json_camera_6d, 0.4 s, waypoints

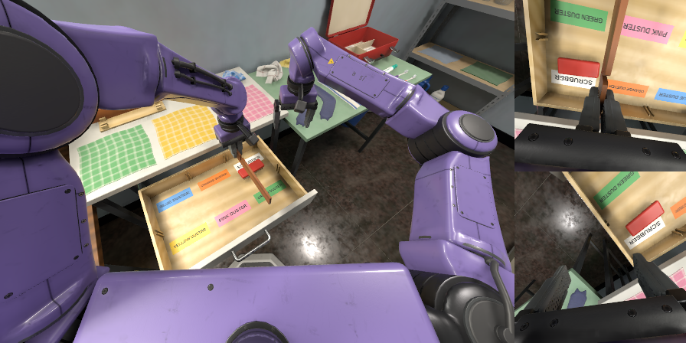R 114 -160 570, 0 53 85, -100 7 -4, 94. L -71 -67 583, 0 52 85, -85 45 -27, 10. Base. Camera 650, 0 -53 -85
{"right": {"position": [0.114, -0.160, 0.570], "rotation": [0.077, 0.848, -0.524, -0.997, 0.067, -0.037], "gripper": 0.094}, "left": {"position": [-0.071, -0.067, 0.583], "rotation": [0.526, 0.724, -0.447, -0.851, 0.448, -0.275], "gripper": 0.010}, "base": [0.000, 0.000, 0.000]}

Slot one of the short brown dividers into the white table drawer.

{"right": {"position": [0.114, -0.161, 0.572], "rotation": [0.077, 0.847, -0.526, -0.997, 0.067, -0.037], "gripper": 0.094}, "left": {"position": [-0.071, -0.067, 0.584], "rotation": [0.526, 0.722, -0.449, -0.851, 0.448, -0.276], "gripper": 0.000}, "base": [-0.025, 0.000, 0.002]}
